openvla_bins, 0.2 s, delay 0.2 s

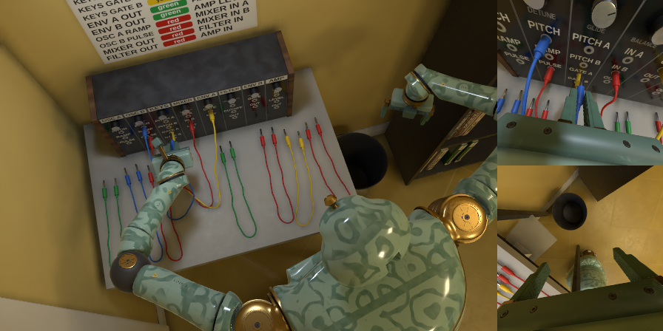R 476 -150 1427, 6 36 93, 97 20 -14, 110. L -232 -57 1422, -13 -46 88, 97 -24 2, 12. Base. Camera 2227, -6 -36 -93

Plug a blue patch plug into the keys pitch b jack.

128 128 128 128 128 128 255 126 123 130 131 128 130 1 128 128 128
